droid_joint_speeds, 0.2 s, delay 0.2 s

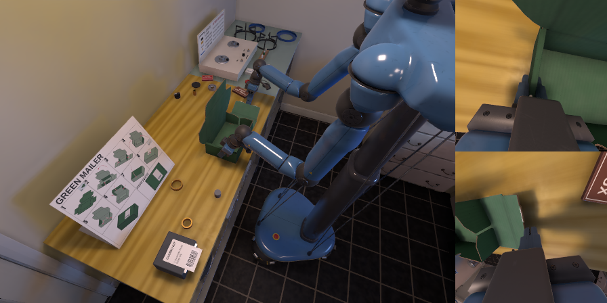R joints 19 17 80 21 -100 -18, 530 -290 53, 6 35 -94, 4 -94 -34, 2. L joints -15 -1 99 -8 -72 17, 517 127 39, 46 1 -89, 2 -100 0, 13. Torso joints 845. Base. Camera 207 802 1003, 23 -57 -79, -91 -41 3

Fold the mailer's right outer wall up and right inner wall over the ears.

[-0.27, -0.26, 0.74, -0.18, 0.02, 0.29, 0.58, -0.01, 0.00, 0.00, -0.01, 0.00, 0.01, 0.91, 0.000, 0.000, 0.000, 0.00]
